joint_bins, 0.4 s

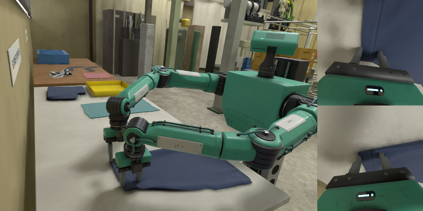R joints 97 12 -110 54 -66 73 -50, 766 -71 29, 1 16 -99, -100 5 0, 56. L joints 84 12 -82 50 88 -87 -55, 773 72 18, -1 -15 -99, -100 5 0, 47. Torso joints 518. Base. Camera 1023 638 513, -48 -81 -32, -87 48 9

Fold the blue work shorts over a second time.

125 127 128 126 127 126 127 122 127 127 128 126 128 129 127 110 128 128 128 128
